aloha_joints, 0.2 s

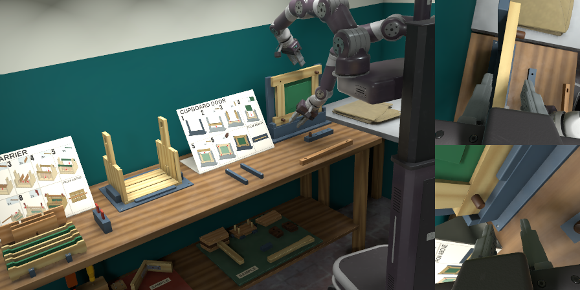R joints -42 87 4 70 13 -23 54, 510 194 99, 55 38 -74, -25 -77 -58, 36. L joints 4 44 34 41 -143 -60 82, 620 113 363, 15 -52 -84, -97 -26 -1, 42. Torso joints 874. Base. Camera -1279 1090 832, 89 -25 -38, -30 -95 -9
[0.071, 0.762, 0.595, 0.714, -2.491, -1.045, 1.431, 0.44, -0.739, 1.515, 0.068, 1.220, 0.221, -0.404, 0.945, 0.38, 0.874, 0.000, 0.000, 0.000]

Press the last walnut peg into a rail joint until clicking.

[0.071, 0.761, 0.595, 0.714, -2.490, -1.044, 1.431, 0.44, -0.736, 1.477, 0.034, 1.254, 0.503, -0.224, 0.915, 0.38, 0.874, 0.000, 0.000, 0.000]
